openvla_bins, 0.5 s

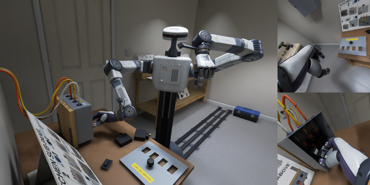R -258 172 740, -69 51 -51, -70 -28 66, 19, tips 14 29 124, 23 63 125, 6 63 125, -10 43 56, -22 41 51. L 278 -40 653, -5 95 31, 7 -31 95, 26, tips 15 -19 125, 15 -75 125, 6 -43 74, -10 -40 66, -22 -39 59. Base. Camera 497, 4 -95 -32

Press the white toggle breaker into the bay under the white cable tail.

146 121 143 128 128 128 89 127 118 129 128 137 129 128 138 129 128 126 132 128 127 130 128 128 128 128 128 128 69 128 128 128 128 128 128 128 128 128 128 128 128 128 128 128 128 128 128
